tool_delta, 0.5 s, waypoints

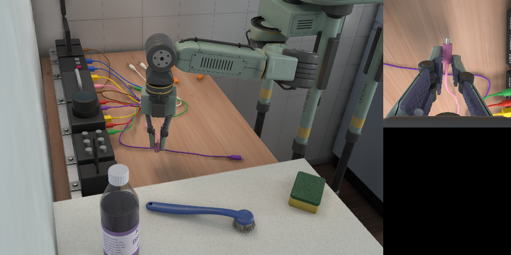R -45 631 865, 0 100 0, -100 0 -5, 12. Base. Camera 714, 4 56 83, 100 -7 0

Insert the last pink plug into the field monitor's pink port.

R324570489501500547488 B500500500
